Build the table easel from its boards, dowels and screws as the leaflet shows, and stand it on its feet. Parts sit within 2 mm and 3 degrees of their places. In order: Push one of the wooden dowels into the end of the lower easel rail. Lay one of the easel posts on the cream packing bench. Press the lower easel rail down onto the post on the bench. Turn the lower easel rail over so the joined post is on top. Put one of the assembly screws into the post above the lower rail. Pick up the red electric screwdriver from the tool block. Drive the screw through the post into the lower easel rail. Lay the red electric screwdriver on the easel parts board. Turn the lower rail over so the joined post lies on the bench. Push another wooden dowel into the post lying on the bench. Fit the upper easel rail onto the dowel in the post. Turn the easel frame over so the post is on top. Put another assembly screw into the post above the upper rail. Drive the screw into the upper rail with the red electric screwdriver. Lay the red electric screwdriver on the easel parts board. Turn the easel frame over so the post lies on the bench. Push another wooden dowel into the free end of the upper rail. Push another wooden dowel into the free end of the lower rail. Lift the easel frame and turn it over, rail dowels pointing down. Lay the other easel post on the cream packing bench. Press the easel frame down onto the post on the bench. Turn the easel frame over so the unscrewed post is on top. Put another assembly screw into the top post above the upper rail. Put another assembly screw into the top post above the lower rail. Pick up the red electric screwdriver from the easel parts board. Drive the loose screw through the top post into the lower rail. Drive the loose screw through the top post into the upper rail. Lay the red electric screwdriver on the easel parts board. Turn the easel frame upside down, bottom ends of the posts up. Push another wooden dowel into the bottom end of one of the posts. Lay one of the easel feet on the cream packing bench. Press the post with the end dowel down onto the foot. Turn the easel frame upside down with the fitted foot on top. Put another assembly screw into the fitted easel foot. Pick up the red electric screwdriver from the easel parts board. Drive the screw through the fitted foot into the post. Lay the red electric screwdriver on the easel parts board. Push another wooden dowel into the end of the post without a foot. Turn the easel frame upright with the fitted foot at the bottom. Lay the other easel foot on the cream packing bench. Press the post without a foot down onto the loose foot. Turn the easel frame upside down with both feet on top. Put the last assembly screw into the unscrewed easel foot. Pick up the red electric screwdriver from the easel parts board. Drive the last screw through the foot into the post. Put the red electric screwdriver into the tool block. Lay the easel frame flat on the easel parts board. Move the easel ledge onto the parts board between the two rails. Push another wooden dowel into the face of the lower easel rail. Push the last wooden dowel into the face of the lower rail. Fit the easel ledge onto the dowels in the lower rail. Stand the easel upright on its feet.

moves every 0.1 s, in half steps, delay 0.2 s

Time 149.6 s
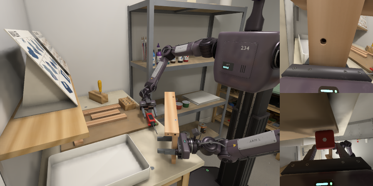C521 R520626474514538408599498514066e562533554 L522618395401503510509476597059e630569345

R454482563535518477460 L507492530555500494500e502514512
R445488572541522474473 L505494531554500494500e504518516
R445490576544526472500 L505496531554500494500e505520518
R443490577544528472500 L507496530553500493500e505520518
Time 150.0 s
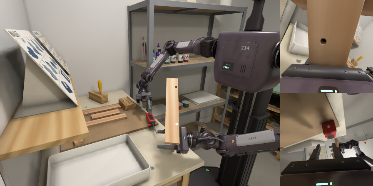C521 R511621485510556418598482500026e565527557 L523616402401502511507437578059e632573347

R442492578543530475500 L509498529553500493500e508520519
R441490576543530479500 L506494529554500494500e506520520
R442490578543532482500 L504492529554500494500e506520520
R442490578544536484500 L507490530554500494500e506518520
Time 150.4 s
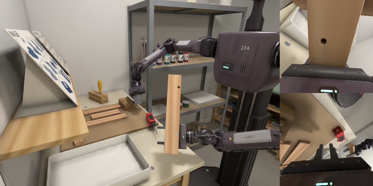C521 R497619503507578438590468470020e560523554 L524616409401501511504410544059e633577351

R442490578543538487500 L507486530553500493500
R440486579542538489500e449502446 L506480529551500494500
R441486581542540494500e451510440 L507474530552500495500
R443490577542540494500e448508428 L507468530552500495500e508512519
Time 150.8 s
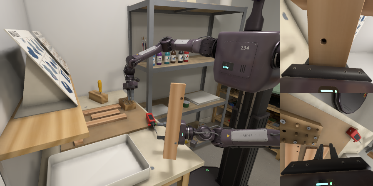C521 R484617520503593464574473438020e552521545 L524613415401500512500400502059e636582355

R451492571538538496500 L506466529551500494500e506516515
R456488559533532498500 L506470529553500493500e506520515
R470490538522522500500 L506470529552500495500e503514523
R484494522514512502500 L507480530552500495500e505516527
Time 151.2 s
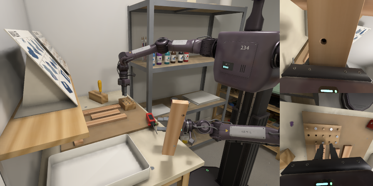C521 R471615537501600491551492414020e542523530 L525607422401499511497409460059e638585359

R494494510 L507484530552500495500e505518531
L508490532551500494500e506518533
L507496530551500494500e507518535
L506504529553500493500e509518538
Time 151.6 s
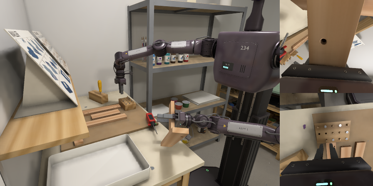C521 R467613542500600500544500410020e539526523 L525604429401497510494434425059e640589366

L506512529554500494500e508518541
R507498496 L506516529551500494500e509518543
L507520526545500495500e510516540
L506520520537500497500e507510535
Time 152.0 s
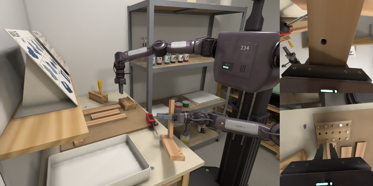C521 R467614541500600500544500410020e539526523 L526605435400497509492473404059e643593374

L507518512523500497500e502506526
L505516506512500496500e500504518
L504510503505500497500e497502511
L503506501e495502507
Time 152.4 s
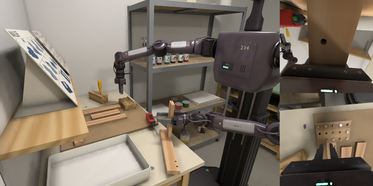C521 R467614541500600500544500410020e539526523 L526610440400497508492498400059e645595380

Le495500503
L504500500498500501500
hold
hold
hold
